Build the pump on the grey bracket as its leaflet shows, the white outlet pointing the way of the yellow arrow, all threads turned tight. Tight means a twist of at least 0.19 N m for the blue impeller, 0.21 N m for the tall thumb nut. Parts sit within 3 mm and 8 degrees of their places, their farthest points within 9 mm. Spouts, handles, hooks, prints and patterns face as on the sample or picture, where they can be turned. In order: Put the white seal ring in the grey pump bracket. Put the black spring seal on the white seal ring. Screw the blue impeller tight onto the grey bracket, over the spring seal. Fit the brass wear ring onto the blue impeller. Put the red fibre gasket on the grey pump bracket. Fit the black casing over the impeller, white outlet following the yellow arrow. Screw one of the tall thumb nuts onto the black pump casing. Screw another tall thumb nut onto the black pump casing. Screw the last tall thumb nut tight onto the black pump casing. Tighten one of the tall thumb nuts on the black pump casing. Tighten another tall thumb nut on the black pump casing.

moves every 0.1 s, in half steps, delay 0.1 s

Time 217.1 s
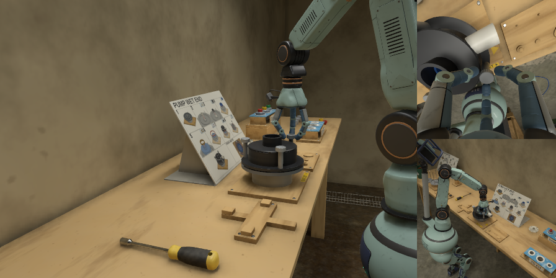C513 R562558493500600500596500528034t500475646i522512646m478512646e592450425

R500500500500382500500t500499500
R500500500500382500500
R500500500500380500500
R500500500500380500500
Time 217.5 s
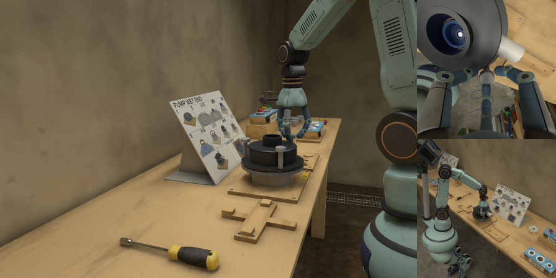C513 R562558493500600500539500592034t500475646i522512647m478512646e592450425

R502500501500382500500
R502500501500382500500
R500500500500382500500
R498500499500380500500
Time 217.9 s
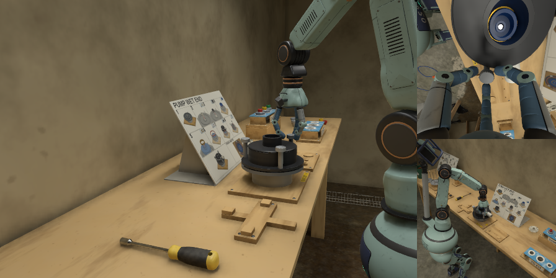C513 R562558493500600500453500588034t500474646i522512647m478512646e592450425

R500500500500380500500
R500500500500382500500
R500500500500382500500
R500500500502380501500
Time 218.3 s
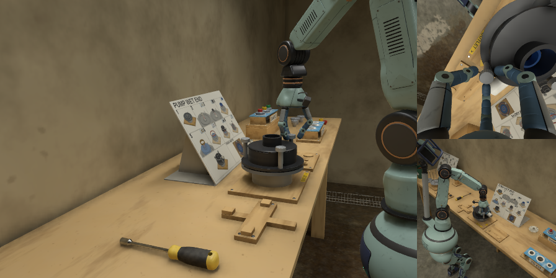C513 R562558493500600500405500530034t500474646i522512647m478512646e592450425

R500500500502380501500
R500500500501382498500
R500500500501380498500
R500500500500380500500
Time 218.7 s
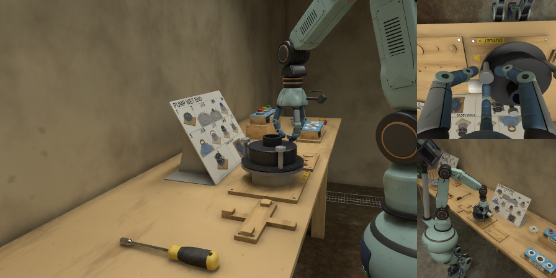C513 R562558493500600500424500436034t500474646i522512647m478512646e592450425

R500500500500382500500
R500500500502380501500
R500500500502388501500
R500500500500432500500
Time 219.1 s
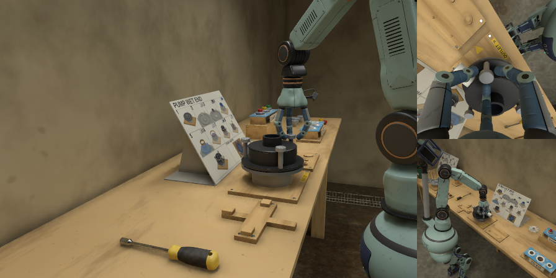C513 R562558493500600500501500400034t500474646i522512647m478512646e592450425

R500500500500474500500
hold
hold
R500500500500504500500t500504500i496498500m504498500
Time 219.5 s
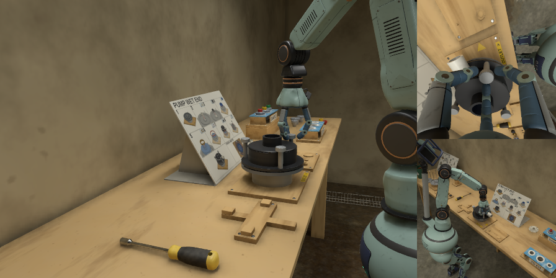C513 R562558493500600500522500402034t500474646i522512647m478512646e592450425

R500500500500506500500
R500500500500508500500t500504500i496498500
R500500500500516500500t500504500i496498500m504498500
R500500500500554500500t500504500i496498500
